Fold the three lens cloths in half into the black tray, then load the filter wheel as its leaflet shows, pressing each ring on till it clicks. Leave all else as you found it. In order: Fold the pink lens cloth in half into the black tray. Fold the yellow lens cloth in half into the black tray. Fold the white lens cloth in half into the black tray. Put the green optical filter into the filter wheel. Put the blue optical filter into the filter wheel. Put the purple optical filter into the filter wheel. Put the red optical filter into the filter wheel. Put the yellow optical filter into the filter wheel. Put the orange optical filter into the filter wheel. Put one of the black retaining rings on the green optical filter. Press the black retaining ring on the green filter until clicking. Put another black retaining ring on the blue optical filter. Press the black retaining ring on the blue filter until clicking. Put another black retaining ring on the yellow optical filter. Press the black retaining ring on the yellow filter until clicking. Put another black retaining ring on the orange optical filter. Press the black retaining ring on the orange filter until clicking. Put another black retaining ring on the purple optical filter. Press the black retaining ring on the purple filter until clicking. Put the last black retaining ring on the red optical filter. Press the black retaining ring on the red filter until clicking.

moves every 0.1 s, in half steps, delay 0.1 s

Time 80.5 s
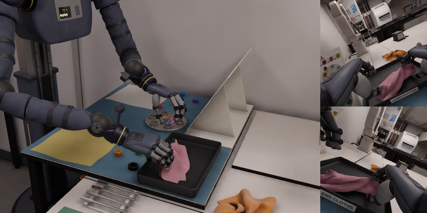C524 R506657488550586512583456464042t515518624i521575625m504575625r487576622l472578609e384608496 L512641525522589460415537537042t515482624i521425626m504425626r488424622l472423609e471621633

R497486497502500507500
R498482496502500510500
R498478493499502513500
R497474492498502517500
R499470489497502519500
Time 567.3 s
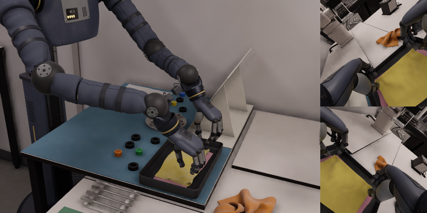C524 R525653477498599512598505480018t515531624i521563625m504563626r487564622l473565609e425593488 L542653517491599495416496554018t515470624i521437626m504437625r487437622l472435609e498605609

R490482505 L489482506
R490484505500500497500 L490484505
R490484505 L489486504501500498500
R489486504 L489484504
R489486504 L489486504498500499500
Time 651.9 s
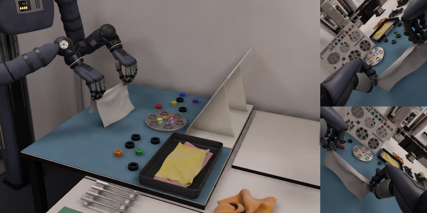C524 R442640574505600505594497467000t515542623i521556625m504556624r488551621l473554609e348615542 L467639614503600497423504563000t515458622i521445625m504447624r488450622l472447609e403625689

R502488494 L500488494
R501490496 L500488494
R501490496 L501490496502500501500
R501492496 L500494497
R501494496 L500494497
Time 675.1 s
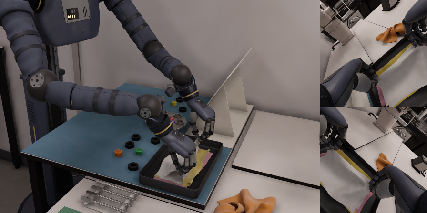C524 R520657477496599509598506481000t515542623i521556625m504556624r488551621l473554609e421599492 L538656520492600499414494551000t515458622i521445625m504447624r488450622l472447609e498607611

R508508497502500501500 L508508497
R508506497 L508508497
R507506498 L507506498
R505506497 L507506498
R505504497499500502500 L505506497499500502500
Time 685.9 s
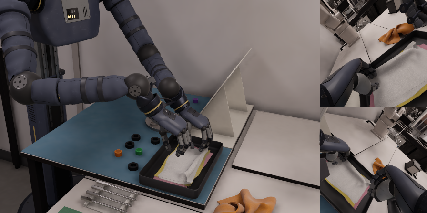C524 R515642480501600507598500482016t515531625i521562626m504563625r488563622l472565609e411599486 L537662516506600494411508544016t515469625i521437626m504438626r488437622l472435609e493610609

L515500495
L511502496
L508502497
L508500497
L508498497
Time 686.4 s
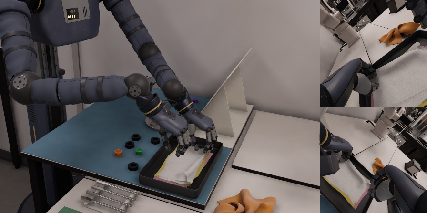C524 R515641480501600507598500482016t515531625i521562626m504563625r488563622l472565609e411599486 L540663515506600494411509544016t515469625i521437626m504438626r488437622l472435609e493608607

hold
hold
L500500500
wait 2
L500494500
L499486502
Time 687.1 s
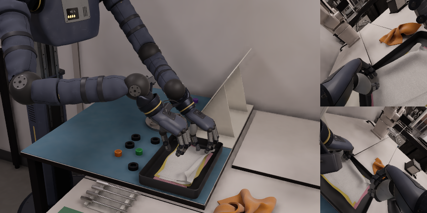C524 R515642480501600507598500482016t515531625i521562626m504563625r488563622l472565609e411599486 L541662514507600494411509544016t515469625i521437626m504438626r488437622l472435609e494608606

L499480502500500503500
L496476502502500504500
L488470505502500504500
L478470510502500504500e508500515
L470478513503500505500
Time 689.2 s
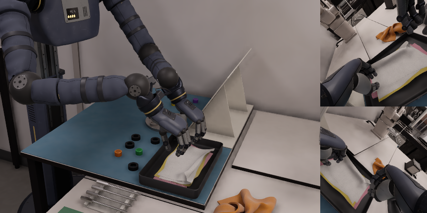C524 R515641480501600507598500482016t515531625i521562626m504563625r488563622l472565609e411599486 L530657519494600499410495544016t515469625i521437626m504438626r488437622l472435609e493610610

L500514500503500508500
L500516500505500510500
L500518500504500511500
L500520500502500510500
L500520500503500508500
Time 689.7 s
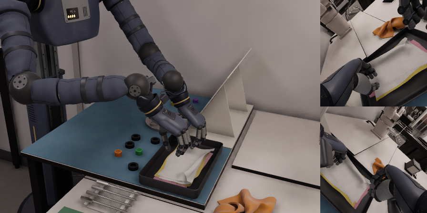C524 R515641480501600507598500481016t515531625i521562626m504563625r488563622l472565609e411599486 L529662519485599502411486544016t515469625i521437626m504438626r488437622l472435609e493609608

L496516502
L493510502502500501500
L490506502
L489502501
L489500501
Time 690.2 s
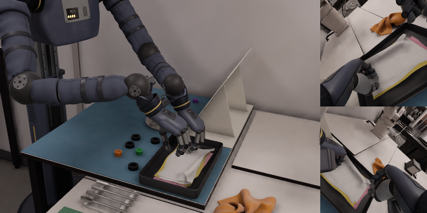C524 R515641480501600507598500482016t515531625i521562626m504563625r488563622l472565609e411599486 L527664520483598503412483544016t515469625i521437626m504438626r488437622l472435609e492609607

L490500499
hold
hold
hold
L499500502
L499502502
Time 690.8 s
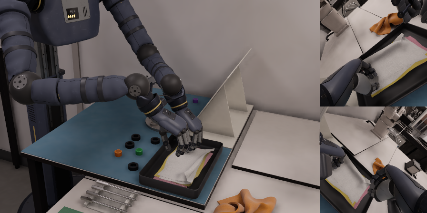C524 R515641480501600507598500482016t515531625i521562626m504563625r488563622l472565609e411599486 L526664519483598503412483544016t515469625i521437626m504438626r488437622l472435609e492610607

L496504502
L494504500
L492500501
L490500502
L493500502
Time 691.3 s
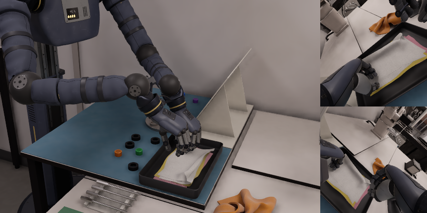C524 R515641480501600507598500482016t515531625i521562626m504563625r488563622l472565609e411599486 L524665520483598503412483544016t515469625i521437626m504438626r488437622l472435609e491610608

hold
hold
L504500498503500508500
L507500498505500515500
L504500498505500515500
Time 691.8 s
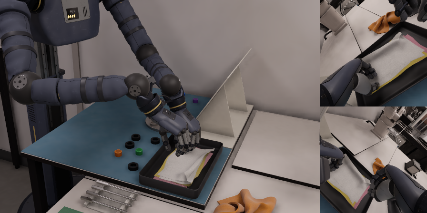C524 R515641480501600507598500482016t515531625i521562626m504563625r488563622l472565609e411599486 L525665520478597505413478543016t515469625i521437626m504438626r488437622l472435609e492609606

L500502500505500510500
L497500500502500504500
L494500500
L493500502
L494500500
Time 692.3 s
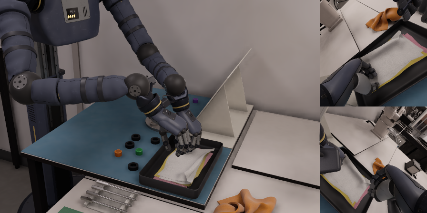C524 R515641480501600507598500482016t515531625i521562626m504563625r488563622l472565609e411599486 L523665520473596507414473543016t515469625i521437626m504438626r488437622l472435609e492608605

L497500500
L497500500
hold
hold
L502502501502500501500
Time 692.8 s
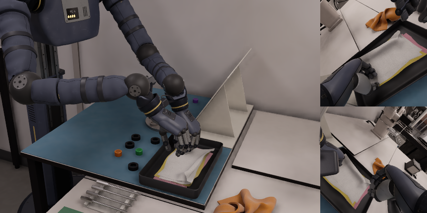C524 R515641480501600507598500482016t515531625i521562626m504563625r488563622l472565609e411599486 L523665520473596507414473543016t515469625i521437626m504438626r488437622l472435609e492609605

L503504500502500504500
hold
Lm500499500
L497500500
L494500500
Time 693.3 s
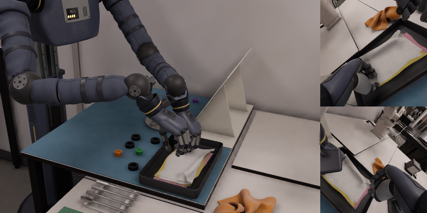C524 R515641480501600507598500482016t515531625i521562626m504563625r488563622l472565609e411599486 L523666520472596508414471543016t515469625i521438626m504438625r488437622l472435609e492608604

L492502501
L492502501
hold
hold
hold
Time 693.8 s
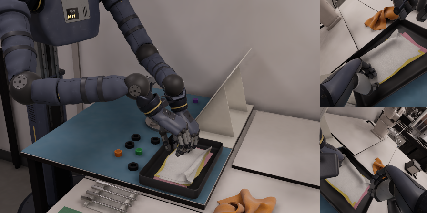C524 R515641480501600507598500482016t515531625i521562626m504563625r488563622l472565609e411599486 L522666520472596508414471543017t515469625i521437626m504437625r488437622l472435609e491609604

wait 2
L499494502m501500500
L499488502500500497500
L500480500497500495500
L501476498497500492500e509500511
L507472501496500489500m499500500
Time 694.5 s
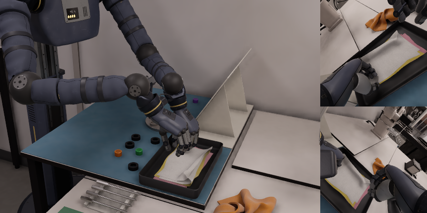C524 R515642480501600507598500482016t515531625i521562626m504563625r488563622l472565609e411599486 L522663520474596506414474543017t515469625i521437626m505437625r488437622l472435609e492609606

L513470501493500486500
R500500500 L518470500492500485500
L521472500493500483500
L524478500495500485500
L523482499495500485500
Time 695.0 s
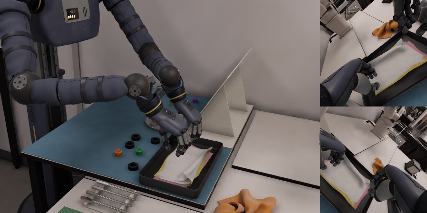C524 R515641480501600507598500481016t515531625i521562626m504563625r488563622l472565609e411599486 L527655520488599501411488544017t515469625i521437626m504437625r488437622l472435609e494609610

L518488497495500488500
L515490498495500490500
L513494498497500492500
L510496498498500493500
hold
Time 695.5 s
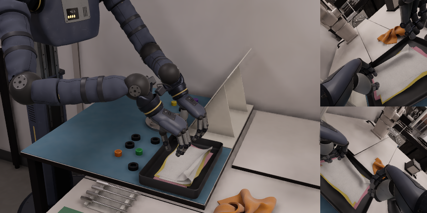C524 R515642480501600507598500481016t515531625i521562626m504563625r488563622l472565609e411599486 L531653519497600497410499544017t515469625i521437626m504437625r488437622l472435609e495609611

L503500500
hold
hold
R493496502500502500500 L497488503500504500500
R483492504497506500500 L496476505501506498500
R473490506497508500500 L493468508503508497500
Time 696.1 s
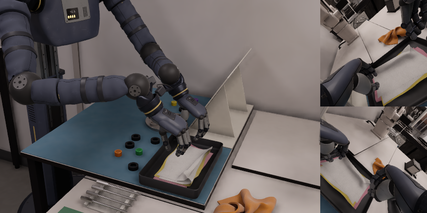C524 R514641480501600506598500480016t515531625i521562626m504563625r488563622l472565609e409600485 L532651519498600497411500546017t515469625i521437626m504437625r488437622l472435609e496609612

R466488508497508500500 L489462512503510497500
R460490510496508502500 L485462517503512500500
R451492510496510502500 L482468524503512500500
R443496514497510500500 L474474533
R434496514499512502500 L466480542
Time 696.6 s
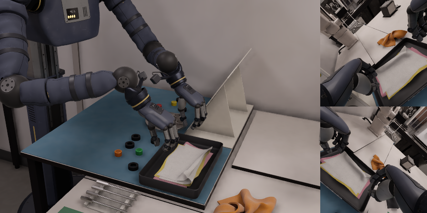C524 R503639482501600503596500472016t515531625i521562626m504563625r488563622l472565609e398602484 L528642524500600500416500554017t515469625i521437626m504437625r488437622l472435609e498609617

R431496514499512502500 L459484549e499510544
R434496514499510502500 L455486554
R437498514497510503500 L455490557
R444500512499510502500 L457494555
R454500510499508502500 L461496548
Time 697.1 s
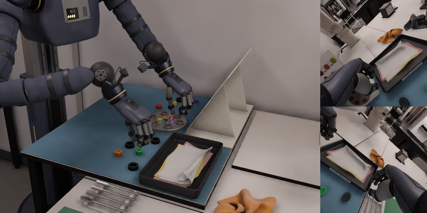C524 R484638486501600501592499461016t515531625i521562626m504563625r488563622l472565609e382603484 L516638539500600499416501554017t515469625i521437626m504437625r488437622l472435609e496613630

R462500507499506502500 L467498540
R471500506 L474500533
R478500504500502500500 L480500525
L488500514
R497500500 L496500505
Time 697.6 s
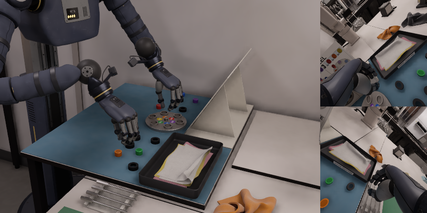C524 R477638487501600500591499458016t515531625i521562626m504563625r488563622l472565609e376602484 L510638547500600500416500554017t515469625i521437626m504437625r488437622l472435609e493615637

hold
hold
hold
hold
Lt500501500i500498500m500501500
Lt500510502i499487503m501508494r500505497l501501500
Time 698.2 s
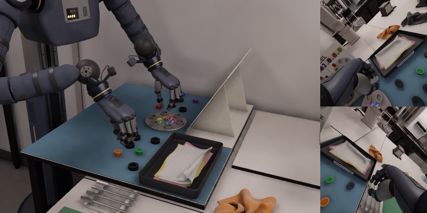C524 R477638487501600500591499459016t515531625i521562626m504563625r488563622l472565609e376602484 L509638547500600500416500554017t515469625i521437626m504437625r488437622l472435609e493615637

Lt500525502i497472502m501518476r501518484l504512494
Lt500535499i495464498m502519459r503525463l507523479
Lt500532496i495472495m501508462r503516458l506524462
Li498485496m501501476r501504465l503511462
Li499495498m501500492r500498482l501502474
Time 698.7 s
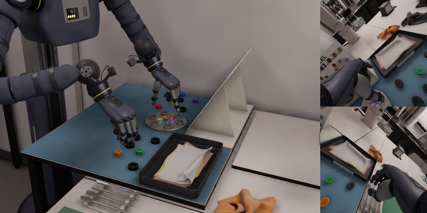C524 R477638487501600500591499459016t515531625i521562626m504563625r488563622l472565609e376602484 L509638547500600500416500554067t515509623i516398625m506457578r491461574l479462571e493615637

Lm500500496r499498494l500500491
Lr500499497l500500498
Ll500500498
Ri500501500
Rt500494501i500508502m500496497r500499499
Rt499481502i498522502m501484484r501488491l502494497
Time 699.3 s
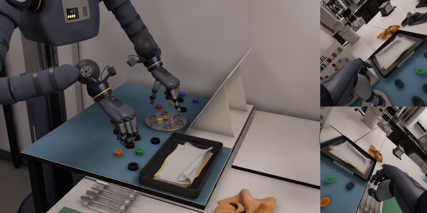C524 R477638487501600500591499459021t515528625i521568627m504560623r488562621l472565609e376602484 L509638547500600500416500554070t515512623i515398625m506457575r490460566l479461560e493615637

Rt500467501i496534500m502480466r502476471l506478485
Rt500466498i495533496m502489460r502480457l507474468
Rt500475496m501496470r501491461l505483459
Rt500487497i498508497l501495470
Rm500500494r500501490
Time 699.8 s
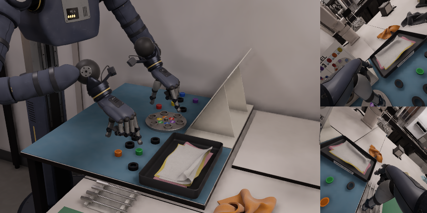C524 R477638487501600500591499459069t515488623i516601625m506543577r490539571l479538564e376602484 L509638547500600500416500554070t515512623i515398625m506457575r490460566l479461560e493615637

Rm500501497r500501496
Rr500501497l500500498
Rl500500498
hold
Rr500500499
Rl500501499
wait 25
Le493504499
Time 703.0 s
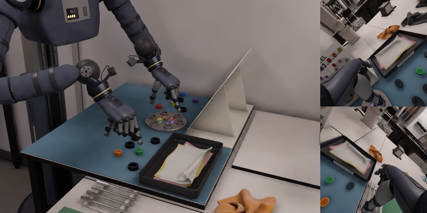C524 R477638487501600500591499459070t515488623i515601625m506544575r490540566l478539560e376602484 L509638547500600500416500554070t515512623i515396624m506457575r490460566l479461560e493615637

Le468520494
Le444532488
Le432534483
Le431530479
Le452520485
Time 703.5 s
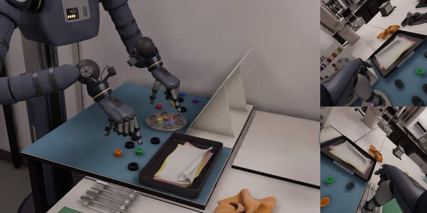C524 R477638487501600500591499459070t515488623i515601625m506544575r490540566l478539560e376602484 L509638547500600500416500554070t515512623i515396624m506457575r490460566l479461560e480622634

hold
hold
hold
hold
B499500504
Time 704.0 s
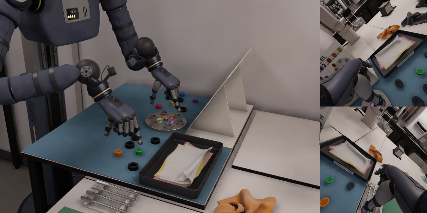C524 R477638487501600500591499459070t515488623i515601625m506544575r490540566l478539560e376602484 L509638547500600500416500554070t515512623i515396624m506457575r490460566l479461560e477622633

B496500515
B491500530
L500500506 B486499546
R500498506499500502500 B481499558
R500498506 B479499567
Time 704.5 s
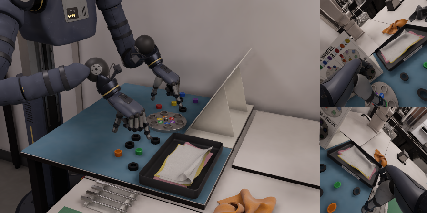C524 R486638500500600500596500470070t515488623i515601625m506544575r490540566l478539560e386602484 L511638564500600500410500543070t515512623i515396624m506457575r490460566l479461560e468622645

B478499571
L500500500 B478499573
B478499569
B480499562
B484499552
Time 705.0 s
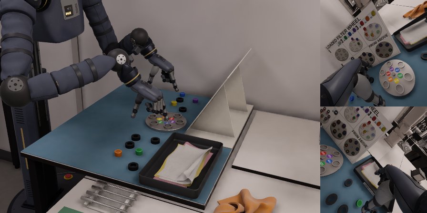C524 R498638530500600500600500495070t515488623i515601625m506544575r490540566l478539560e406602489 L506638598500600500402500519070t515512623i515396624m506457575r490460566l479461560e444622666

B488499538
L501500496 B493500522
R501502496 B496500504
L501500496 B494500485
B487500465
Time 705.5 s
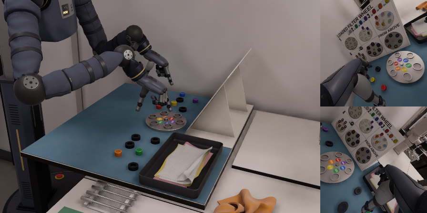C524 R499638538500600500600500502070t515488623i515601625m506544575r490540566l478539560e408602491 L502638605500600500401500513070t515512623i515396624m506457575r490460566l479461560e435622670

R494498498 L495498496 B480501449
R490496496501502498500 L493496496 B476501440
B475501438
B477501444
B483501457
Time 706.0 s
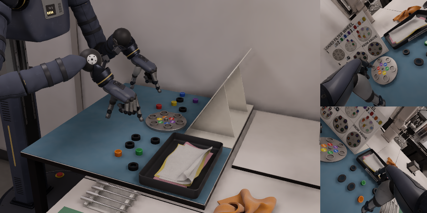C524 R469638518500600500598500480070t515488623i515601625m506544575r490540566l478539560e372602491 L487638583500600500405500533070t515512623i515396624m506457575r490460566l479461560e436622660

B490500476
R506502502 L504502501
L506502502
hold
hold
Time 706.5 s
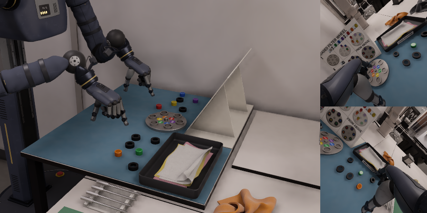C524 R464638515500600500597500476070t515488623i515601625m506544575r490540566l478539560e365602493 L484638580500600500407500537070t515512623i515396624m506457575r490460566l479461560e436622658

hold
hold
hold
hold
hold
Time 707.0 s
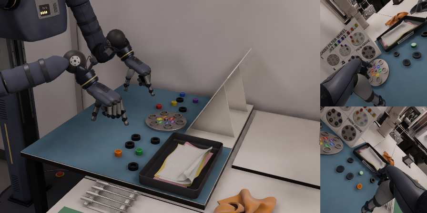C524 R464638515500600500597500476070t515488623i515601625m506544575r490540566l478539560e365602493 L484638580500600500407500537070t515512623i515396624m506457575r490460566l479461560e436622658

hold
hold
hold
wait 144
L506500502
L519502512503500497500e497500500
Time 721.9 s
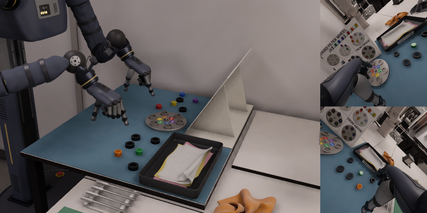C524 R464638515500600500597500476070t515488623i515601625m506544575r490540566l478539560e365602493 L484638580500600500407500537070t515512623i515396624m506457575r490460566l479461560e436622659

L544504525505500494500e493502502
L567508542508500491500e489504504
L586514565512500489500e489504506
L598518586515500489500e485504508
L602524608519498487500e482506508
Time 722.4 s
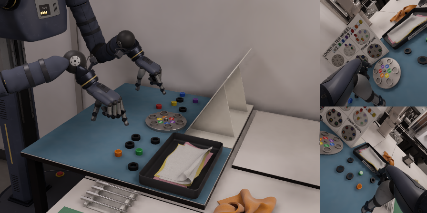C524 R464638515500600500597500476070t515488623i515601625m506544575r490540566l478539560e365602493 L501640592507600507407503537071t515512623i515396624m506457575r490460566l479461560e433623660

L599530627523498489500e481506510
L588534639526498491500e481506510
L572534643526498491500e479504508
L556534637525496493500e479504508
L538530621522496496500e483504507
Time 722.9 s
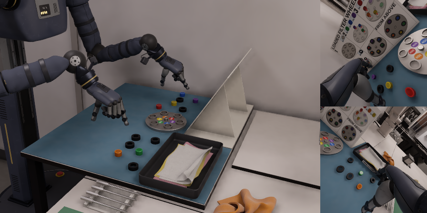C524 R464638515500600500597500476070t515488623i515601625m506544575r490540566l478539560e365602493 L525649630514594530407503536071t515512623i515396624m506457575r490460566l479461560e429624662

L523522595520498499500e488504505
L511514563514500499500e492502503
L506508529e493500502
L501502508
hold
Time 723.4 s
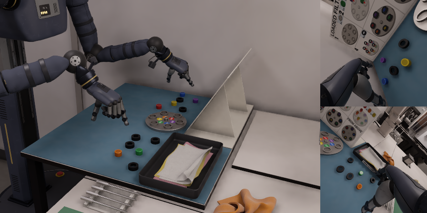C524 R464638515500600500597500476070t515488623i515601625m506544575r490540566l478539560e365602493 L529653645514591539406500535071t515512623i515396624m506457575r490460566l479461560e427625663

hold
hold
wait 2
R504502501t500511501i500494500
R510502501t500517501i500489500
R514504502500498500500t500515501i500489500
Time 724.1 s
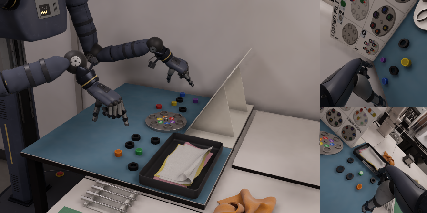C524 R465638516500600500597500476057t515498624i515594626m506544575r490540566l478539560e366603493 L528652645515591539406500535071t515512623i515396624m506457575r490460566l479461560e427625663

R514504502t500513500i500489500
R516504503t500513500i500488500
R519506503500498500500t500512500i500488500 L500500500
R521508503t500503500i500498500
R523510501500498500500t500506500i500495500m500500498r500500498l501500498
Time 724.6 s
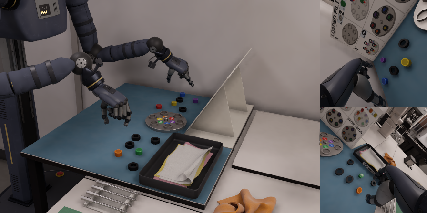C524 R470640516500600500598500478031t515515624i515579626m506544575r490540566l478539560e370604495 L528652645515591539406500535071t515512623i515396624m506457575r490460566l479461560e427625663

R524512503t500502500i500497500m500500499r500500501l501500500
R526516504500498500500t500498500i500499500r500500501
R529518504500496500500t500504499i500495499r500500501l500500501
R530518502t500501500i499499500m500500501
R529522504498496499500
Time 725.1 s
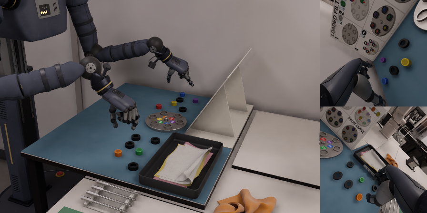C524 R478645517500600500598500481026t515519624i515575625m506544574r490540566l479539560e377605498 L529652645515591539406500535071t515512623i515396624m506457575r490460566l479461560e427625663

R526524504
R524524503500496500500
R523524501
R520526502500496500500
R517526502
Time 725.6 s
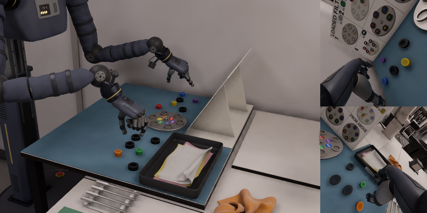C524 R483651518499600500599501484027t515518624i515576626m506544574r490540566l479539560e382607501 L529652645515591539406500535071t515512623i515396624m506457575r490460566l479461560e427625663

R513522501500498497500
R510522501498498499500
R507522501500498500500
R507520501500498500500
R507518501
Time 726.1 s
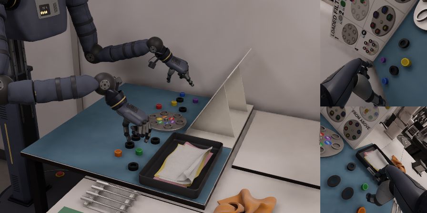C524 R486657518500600500599500486027t515518624i515576626m506544574r490540566l479539560e384608503 L529652645515591539406500535071t515512623i515396624m506457575r490460566l479461560e427625663

R506518500500498500500
R503516500
R503514500
R502512501
R500508500
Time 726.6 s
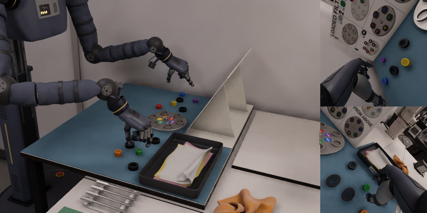C524 R487661518500600500599500487027t515518624i515576626m506544574r490540566l479539560e385609504 L529652645515591539406500535071t515512623i515396624m506457575r490460566l479461560e427625663

R500504500
hold
R500500500
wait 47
R500504500
R500508500
R500514500
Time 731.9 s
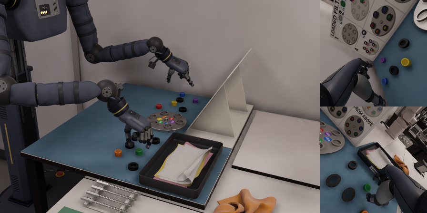C524 R487662518500600500599500486027t515518624i515576626m506544574r490540566l479539560e385609505 L529652645515591539406500535071t515512623i515396624m506457575r490460566l479461560e427625663

R500516500
R499518502
R499518502
R499516502
R500510500
